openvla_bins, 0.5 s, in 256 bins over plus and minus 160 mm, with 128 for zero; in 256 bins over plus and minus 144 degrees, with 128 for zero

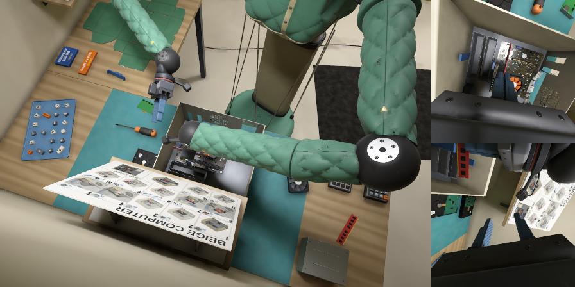R -203 -87 937, -16 98 -10, 46 -2 -89, 47. L -98 28 1027, -14 25 96, 25 -93 28, 2. Base. Camera 1138, -1 -36 -93

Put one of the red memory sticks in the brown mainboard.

128 128 128 128 128 128 108 167 151 185 123 135 128 1 128 128 128
